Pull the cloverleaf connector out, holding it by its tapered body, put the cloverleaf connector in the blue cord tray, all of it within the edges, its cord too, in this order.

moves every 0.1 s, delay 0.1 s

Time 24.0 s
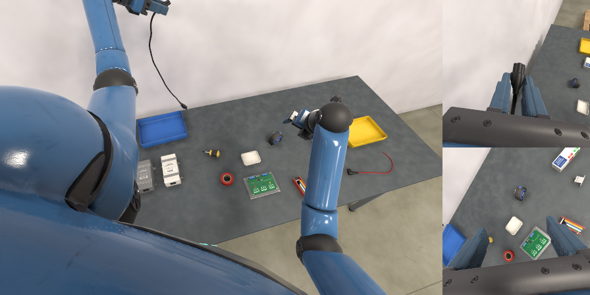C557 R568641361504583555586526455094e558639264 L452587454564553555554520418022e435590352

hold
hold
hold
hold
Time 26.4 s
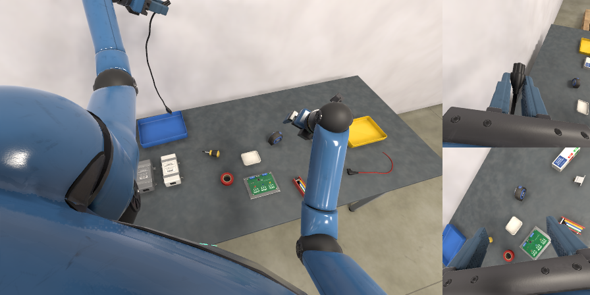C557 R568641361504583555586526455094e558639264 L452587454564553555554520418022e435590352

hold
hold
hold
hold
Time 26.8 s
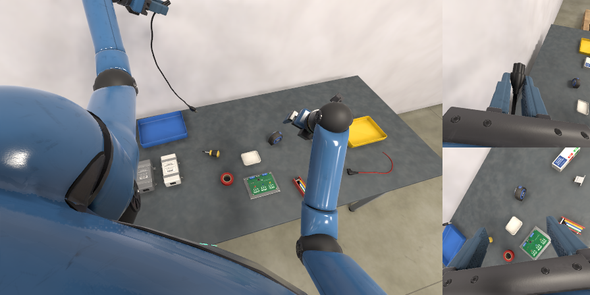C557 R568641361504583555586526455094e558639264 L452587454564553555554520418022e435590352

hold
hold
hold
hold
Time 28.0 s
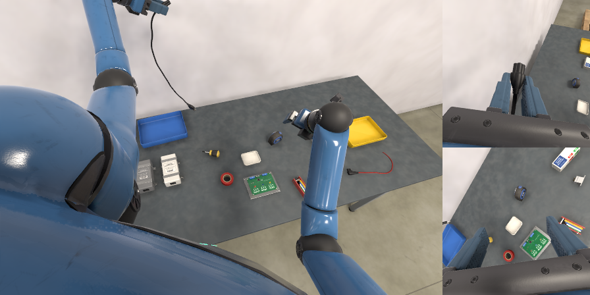C557 R568641361504583555586526455094e558639264 L452587454564553555554520418022e435590352

hold
hold
hold
hold
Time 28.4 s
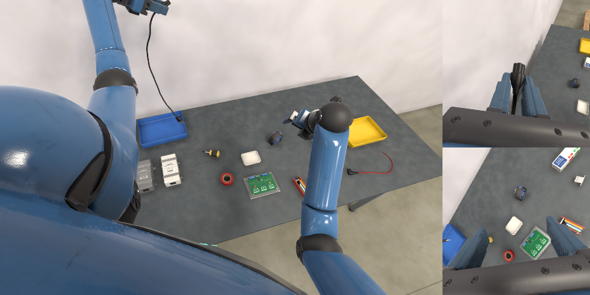C557 R568641361504583555586526455094e558639264 L452587454564553555554520418022e435590352

hold
hold
hold
hold
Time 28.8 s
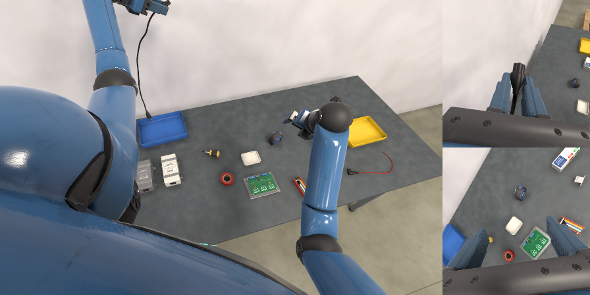C557 R568641361504583555586526455094e558639264 L452587454564553555554520418022e435590352

hold
hold
hold
hold
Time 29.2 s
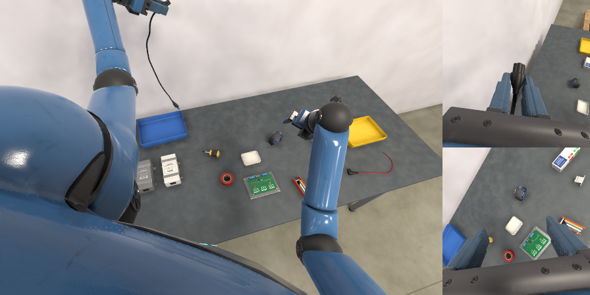C557 R568641361504583555586526455094e558639264 L452587454564553555554520418022e435590352

hold
hold
hold
hold
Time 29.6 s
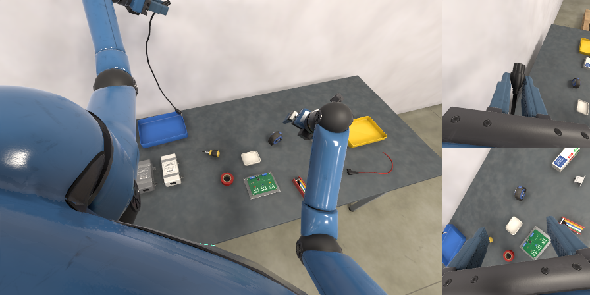C557 R568641361504583555586526455094e558639264 L452587454564553555554520418022e435590352

hold
hold
hold
hold
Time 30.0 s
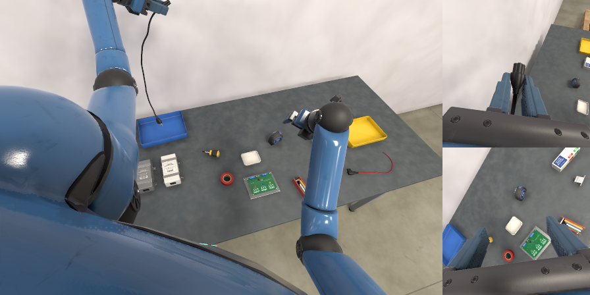C557 R568641361504583555586526455094e558639264 L452587454564553555554520418022e435590352

hold
hold
hold
hold
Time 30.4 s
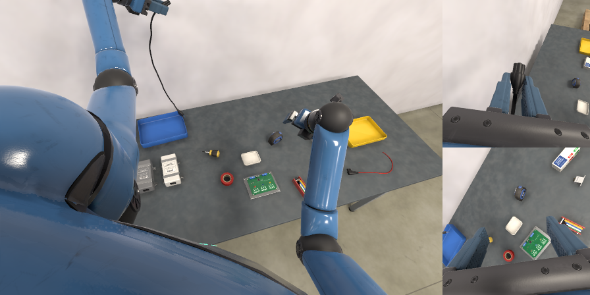C557 R568641361504583555586526455094e558639264 L452587454564553555554520418022e435590352

hold
hold
hold
hold
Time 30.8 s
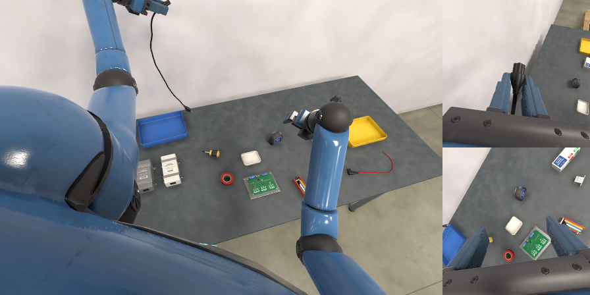C557 R568641361504583555586526455094e558639264 L452587454564553555554520418022e435590352

hold
hold
hold
hold
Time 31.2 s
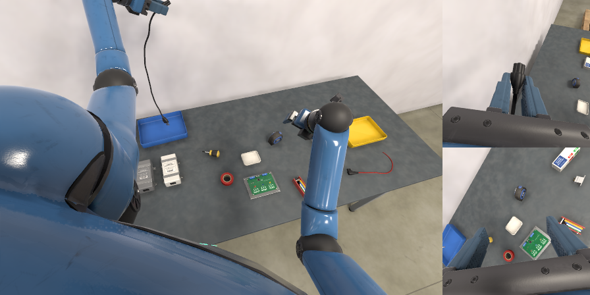C557 R568641361504583555586526455094e558639264 L452587454564553555554520418022e435590352

hold
hold
hold
hold
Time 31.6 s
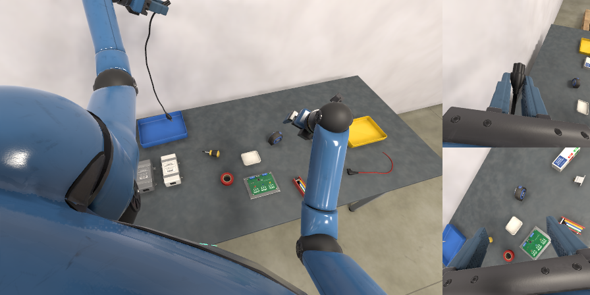C557 R568641361504583555586526455094e558639264 L452587454564553555554520418022e435590352

hold
hold
hold
hold
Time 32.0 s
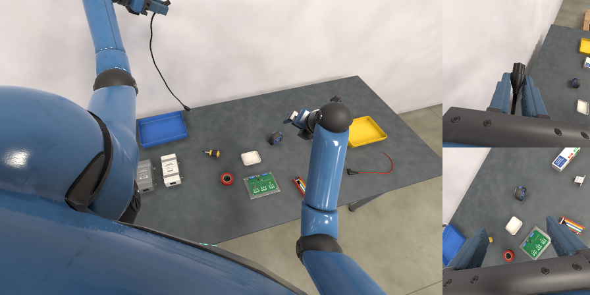C557 R568641361504583555586526455094e558639264 L452587454564553555554520418022e435590352

hold
hold
hold
hold
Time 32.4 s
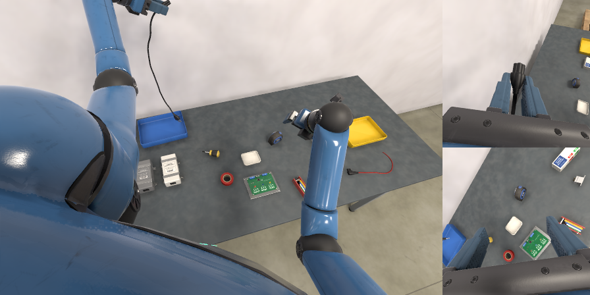C557 R568641361504583555586526455094e558639264 L452587454564553555554520418022e435590352

hold
hold
hold
hold
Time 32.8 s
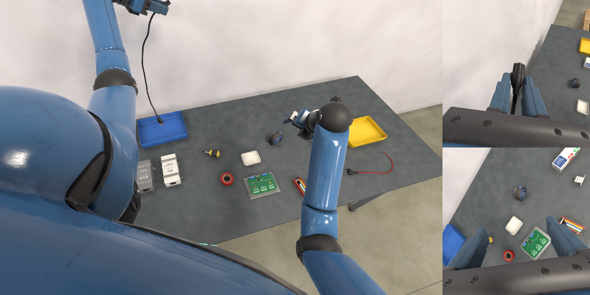C557 R568641361504583555586526455094e558639264 L452587454564553555554520418022e435590352

hold
hold
hold
hold
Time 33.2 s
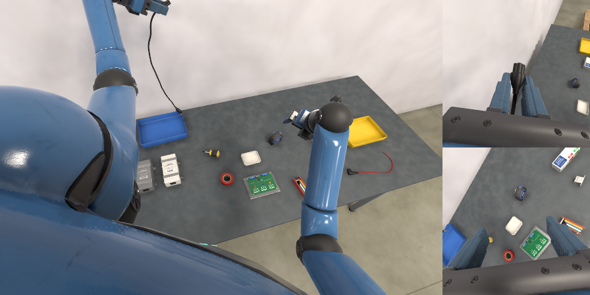C557 R568641361504583555586526455094e558639264 L452587454564553555554520418022e435590352

hold
hold
hold
hold
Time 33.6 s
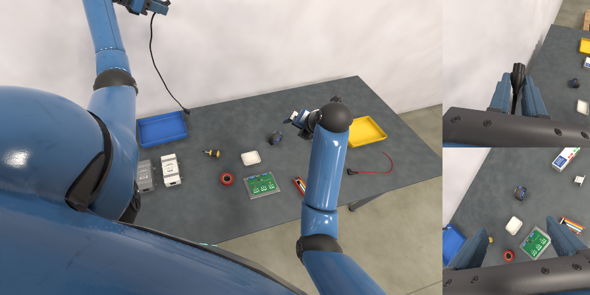C557 R568641361504583555586526455094e558639264 L452587454564553555554520418022e435590352

hold
hold
hold
hold
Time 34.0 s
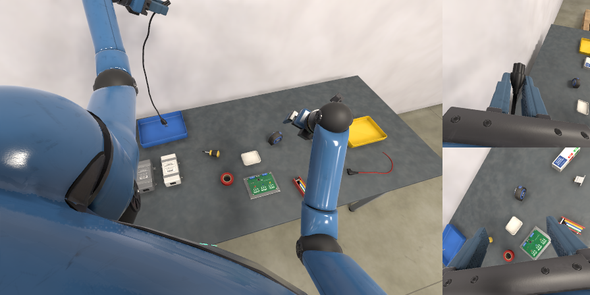C557 R568641361504583555586526455094e558639264 L452587454564553555554520418022e435590352

hold
hold
hold
hold
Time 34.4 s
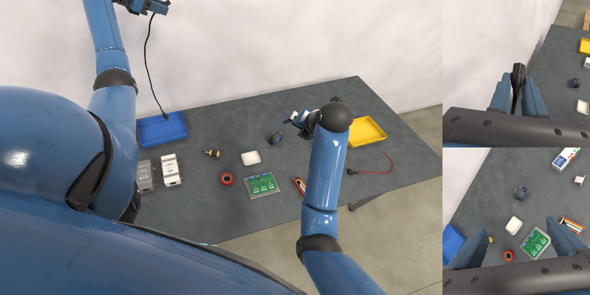C557 R568641361504583555586526455094e558639264 L452587454564553555554520418022e435590352

hold
hold
hold
hold
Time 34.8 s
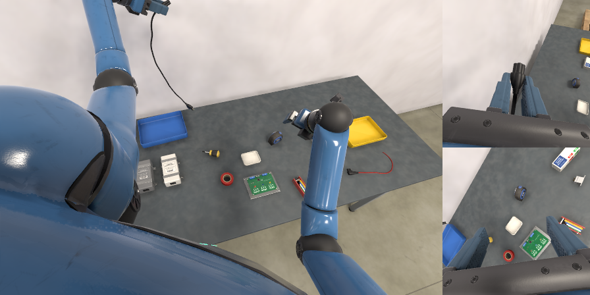C557 R568641361504583555586526455094e558639264 L452587454564553555554520418022e435590352

hold
hold
hold
hold
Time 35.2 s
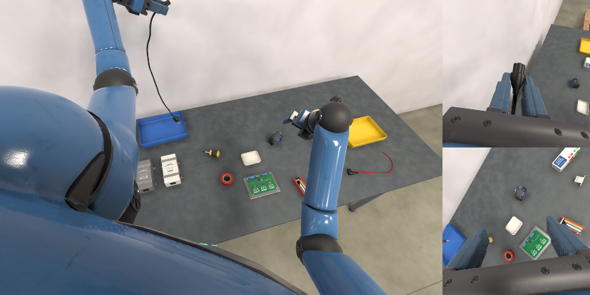C557 R568641361504583555586526455094e558639264 L452587454564553555554520418022e435590352

hold
hold
hold
hold
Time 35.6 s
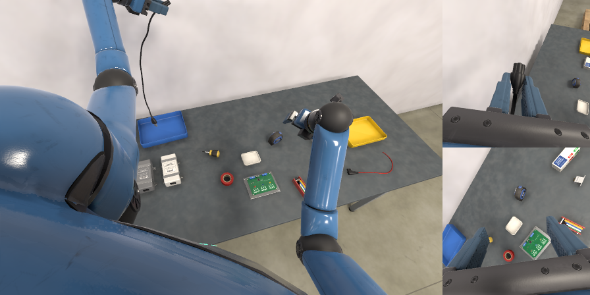C557 R568641361504583555586526455094e558639264 L452587454564553555554520418022e435590352

hold
hold
hold
hold
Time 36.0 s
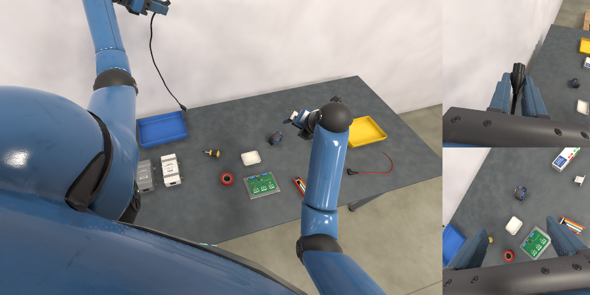C557 R568641361504583555586526455094e558639264 L452587454564553555554520418022e435590352

hold
hold
hold
hold
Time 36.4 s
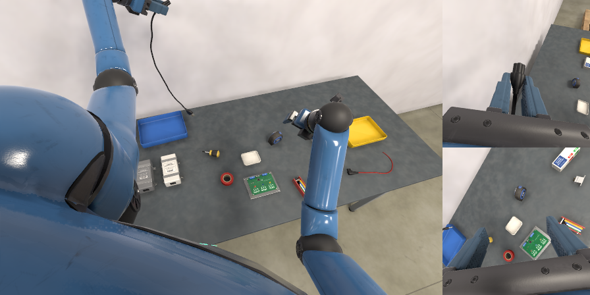C557 R568641361504583555586526455094e558639264 L452587454564553555554520418022e435590352

hold
hold
hold
hold
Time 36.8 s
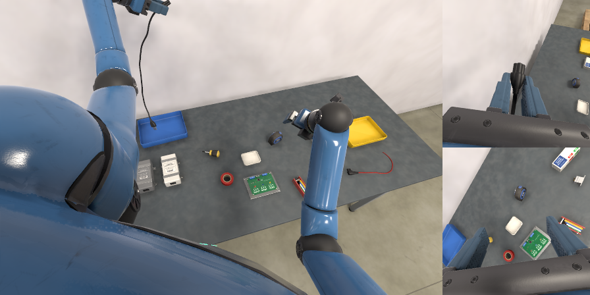C557 R568641361504583555586526455094e558639264 L452587454564553555554520418022e435590352

hold
hold
hold
hold
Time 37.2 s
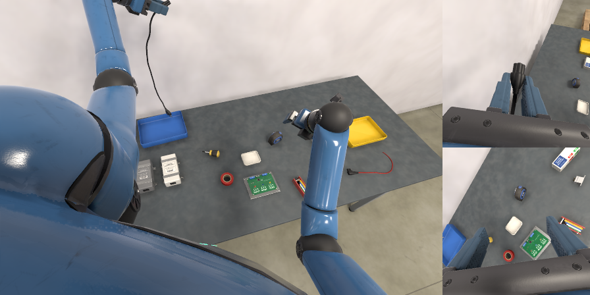C557 R568641361504583555586526455094e558639264 L452587454564553555554520418022e435590352

hold
hold
hold
hold
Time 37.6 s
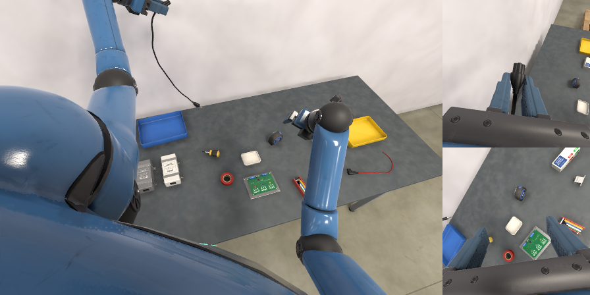C557 R568641361504583555586526455094e558639264 L452587454564553555554520418022e435590352

hold
hold
hold
hold
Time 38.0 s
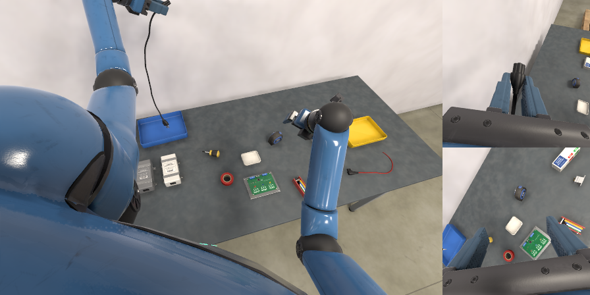C557 R568641361504583555586526455094e558639264 L452587454564553555554520418022e435590352

hold
hold
hold
hold
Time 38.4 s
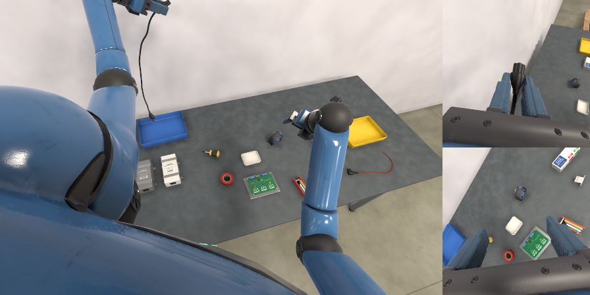C557 R568641361504583555586526455094e558639264 L452587454564553555554520418022e435590352

hold
hold
hold
hold
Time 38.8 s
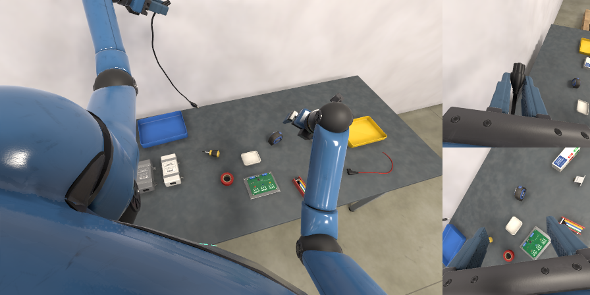C557 R568641361504583555586526455094e558639264 L452587454564553555554520418022e435590352

hold
hold
hold
hold
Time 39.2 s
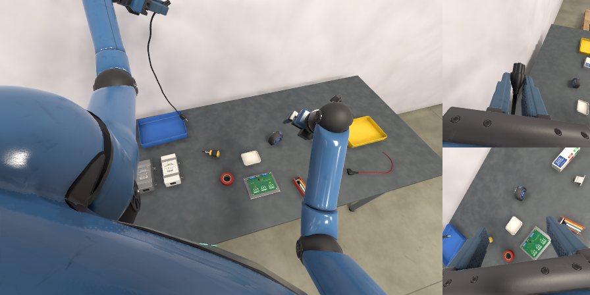C557 R568641361504583555586526455094e558639264 L452587454564553555554520418022e435590352

hold
hold
hold
hold
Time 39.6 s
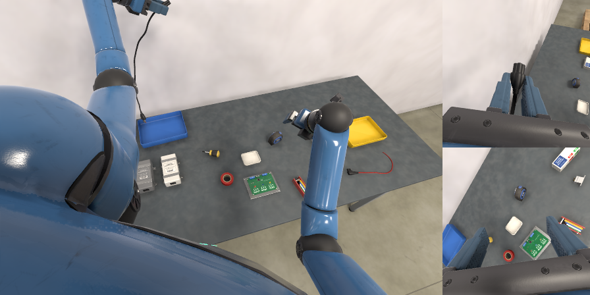C557 R568641361504583555586526455094e558639264 L452587454564553555554520418022e435590352

hold
hold
hold
hold
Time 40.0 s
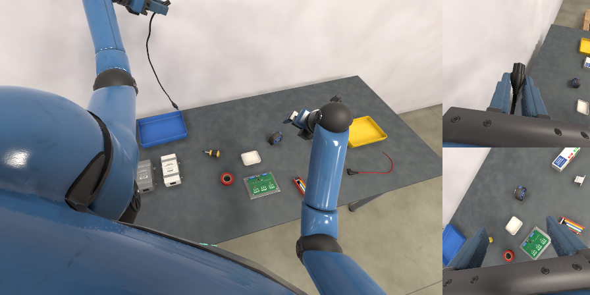C557 R568641361504583555586526455094e558639264 L452587454564553555554520418022e435590352

hold
hold
hold
hold
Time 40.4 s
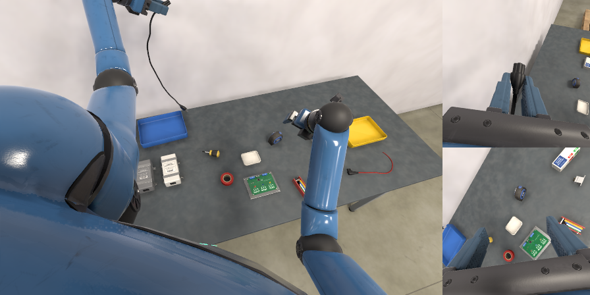C557 R568641361504583555586526455094e558639264 L452587454564553555554520418022e435590352

hold
hold
hold
hold
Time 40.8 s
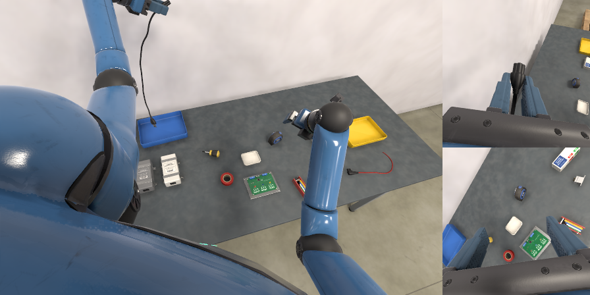C557 R568641361504583555586526455094e558639264 L452587454564553555554520418022e435590352

hold
hold
hold
hold
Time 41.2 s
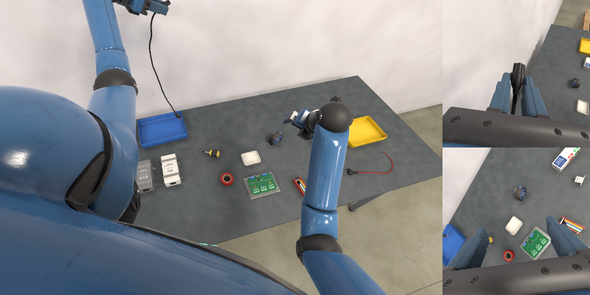C557 R568641361504583555586526455094e558639264 L452587454564553555554520418022e435590352

hold
hold
hold
hold
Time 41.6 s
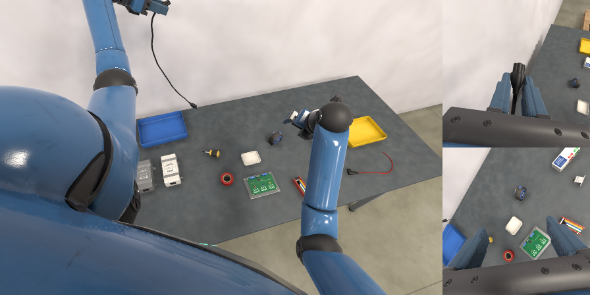C557 R568641361504583555586526455094e558639264 L452587454564553555554520418022e435590352

hold
hold
hold
hold
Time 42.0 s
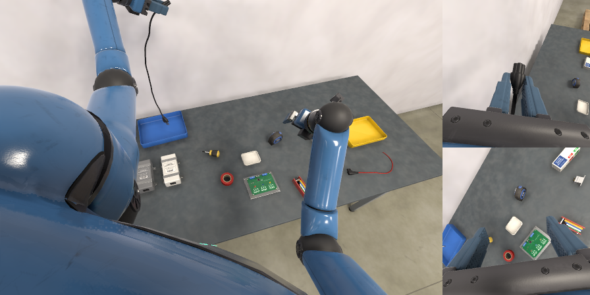C557 R568641361504583555586526455094e558639264 L452587454564553555554520418022e435590352

hold
hold
hold
hold
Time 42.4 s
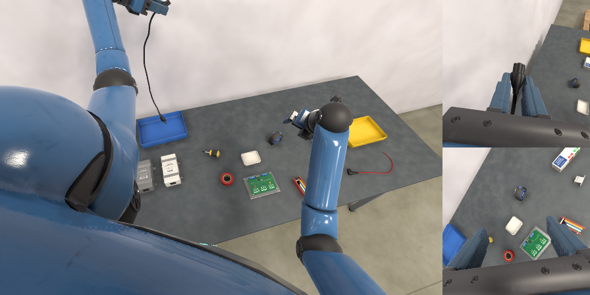C557 R568641361504583555586526455094e558639264 L452587454564553555554520418022e435590352

hold
hold
hold
hold
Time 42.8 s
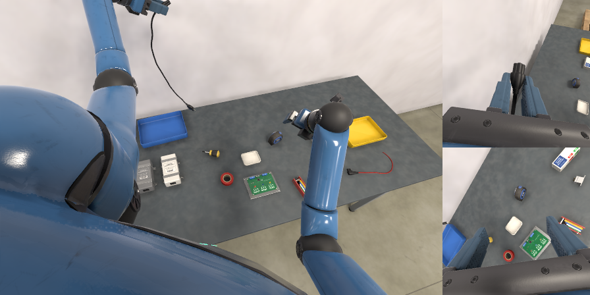C557 R568641361504583555586526455094e558639264 L452587454564553555554520418022e435590352

hold
hold
hold
hold
